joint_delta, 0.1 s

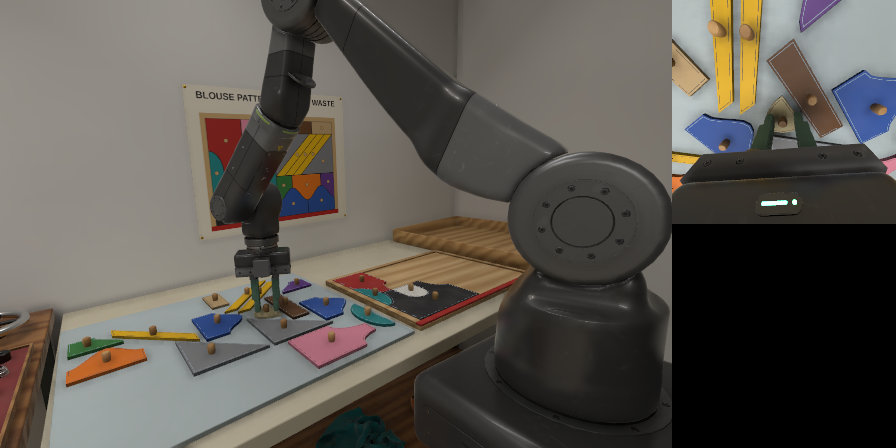R joints -22 56 82 0 42 49, 582 140 828, 0 0 -100, -45 -89 0, 28. Torso joints 487. Base. Camera -90 387 1128, 83 -53 -18, -55 -84 -4

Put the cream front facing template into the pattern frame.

R500500500500501500472
